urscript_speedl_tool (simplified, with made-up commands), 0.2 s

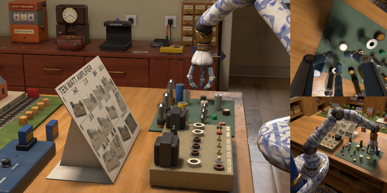R 231 505 1788, 0 100 0, -24 0 -97, 33, tips 0 -24 146, 21 12 147, -21 12 146. Base. Camera 594, 0 30 96, 100 0 0

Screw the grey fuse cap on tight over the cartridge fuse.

speedl(in_tool([0.010, -0.167, 0.063, 0.00, 0.00, -0.35]), a=5)
rq_move(196)
set_thumb([0.000, 0.000, 0.000])
set_index([0.000, 0.000, 0.000])
set_middle([0.000, 0.000, 0.000])
set_base([0.000, 0.000, 0.00])
